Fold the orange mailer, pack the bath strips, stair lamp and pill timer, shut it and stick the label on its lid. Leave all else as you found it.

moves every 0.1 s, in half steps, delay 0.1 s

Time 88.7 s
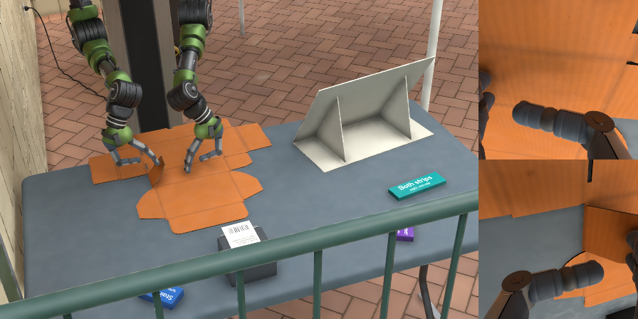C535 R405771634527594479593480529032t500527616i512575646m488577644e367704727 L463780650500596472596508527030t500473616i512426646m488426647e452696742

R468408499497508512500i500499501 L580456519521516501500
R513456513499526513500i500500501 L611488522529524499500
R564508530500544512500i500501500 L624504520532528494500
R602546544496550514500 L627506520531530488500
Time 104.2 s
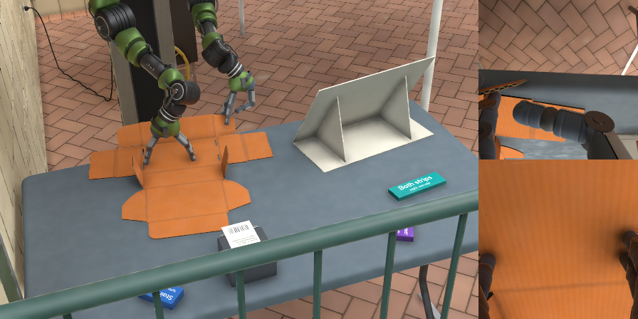C535 R430781660501600499599499515126t500425645i512572648m488572647e392691718 L491777710509593465597500524030t500473616i512420643m488432651e452709811

Rm500501500 L478498418526496507500i500509503
L464490428522500514500t500499499i500506502
Ri500499500 L447494437518500516500t500496496
Ri500501500m500501500 L435496446518498520500t500493492
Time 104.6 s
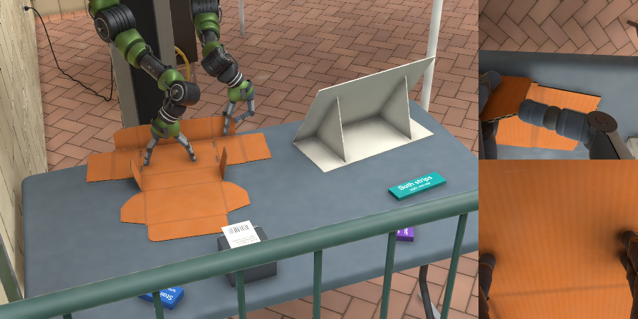C535 R430781659501600500599499516126t500424645i512571648m488573647e391691718 L488777697504598479597501524025t500476619i512434649m488433651e456711791

L426502468517500522500t500495494i500496499
L421510487512500522500t500500499i502485496m498500500
Ri500501499 L421512505508498517500t500502503i503479494m497501501
Ri500502499m500502500 L423512525
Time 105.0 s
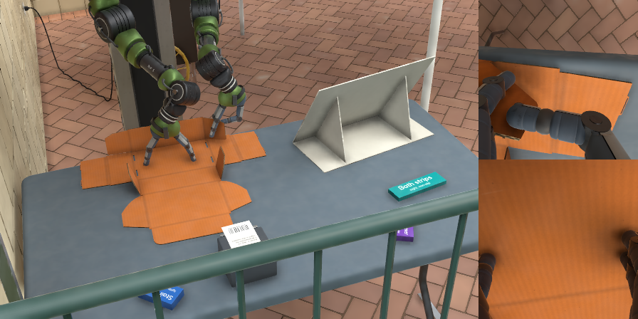C535 R430781660501600500599499516126t500425645i512572648m488573647e391691718 L477777693491599489597511523014t500471613i512447652m488432650e457710780

Rm500502499 L453508523502498501500
Rt500506503i500503499 L502502501497498493500
Ri500503499 L547496482494496487500
L575490478490496482500t500501501i500488496m500503501
